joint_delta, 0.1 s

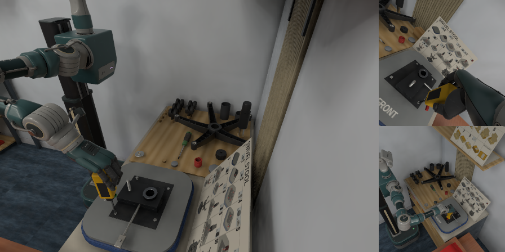R joints 65 107 -74 106 99 -43 -12, 409 -502 949, 1 -5 -100, 99 16 0, 37, tips 16 20 124, 21 70 125, 5 72 126, -12 73 120, -28 87 110. Torso joints 665. Base. Camera 741 -842 1429, -20 80 -57, 97 25 2

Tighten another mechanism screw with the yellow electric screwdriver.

R513498499485551484413485t515542483i498484496m499489497r500494498l500500500 B500500500
